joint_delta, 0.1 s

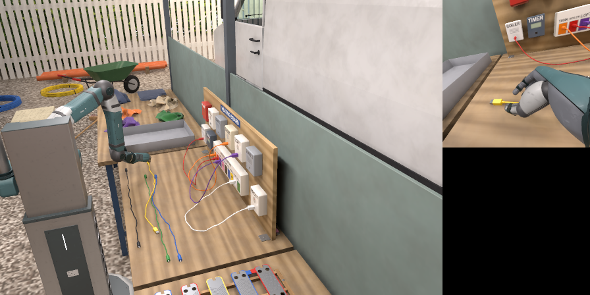R joints 53 62 121 -62 68, 409 -407 59, 78 -12 -61, -19 -98 -5, 15, tips 15 26 125, 15 68 126, 7 43 74. Torso joints 707. Base. Camera -1572 -315 964, 88 -25 -40, -29 -96 -4

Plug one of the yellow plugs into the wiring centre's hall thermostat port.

R480546457455510500t500500500i500500500m500500499 B500500500
